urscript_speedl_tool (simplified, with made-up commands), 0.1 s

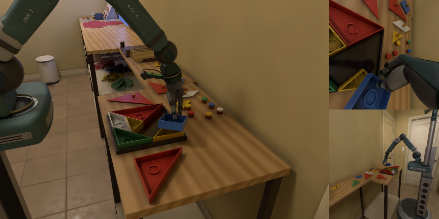R 40 450 767, 5 86 -50, 36 45 82, 0, tips 15 32 125, 23 43 119, 6 45 119. Base. Camera 532, 0 48 88, 100 1 0

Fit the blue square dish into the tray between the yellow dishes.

speedl(in_tool([0.207, -0.020, -0.044, -0.13, 0.24, 0.34]), a=5)
rq_move(255)
set_thumb([0.000, 0.000, 0.000])
set_index([0.000, 0.000, 0.000])
set_middle([0.000, 0.000, 0.000])
set_base([0.000, 0.000, 0.00])
